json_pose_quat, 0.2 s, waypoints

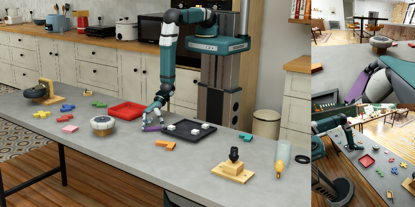R 608 124 867, 31 53 -79, 87 -50 1, 58, tips 16 -3 124, 16 96 126, 6 44 67. Base. Camera 1738 1325 1561, -65 -68 -33, -72 69 -1
{"arm": {"position": [0.608, 0.124, 0.867], "rotation": [0.159, -0.818, -0.475, -0.282], "gripper": 0.058, "thumb": [0.016, -0.003, 0.124], "index": [0.016, 0.096, 0.126], "middle": [0.006, 0.044, 0.067]}, "base": [0.000, 0.000, 0.000]}

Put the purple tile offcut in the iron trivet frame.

{"arm": {"position": [0.608, 0.126, 0.866], "rotation": [0.151, -0.816, -0.502, -0.245], "gripper": 0.044, "thumb": [0.015, 0.009, 0.125], "index": [0.015, 0.090, 0.127], "middle": [0.006, 0.044, 0.065]}}
